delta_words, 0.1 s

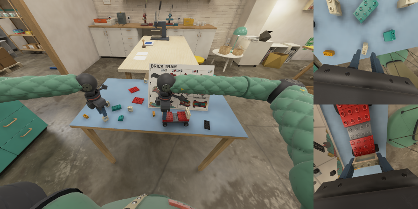R 43 468 417, 0 100 0, 2 0 -100, 63. L -323 470 419, 1 100 0, 84 -1 -54, 30. Base. Head 6 43. Camera 541, 0 69 73, 100 0 0

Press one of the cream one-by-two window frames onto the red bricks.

R down 1 close 10 L right 0
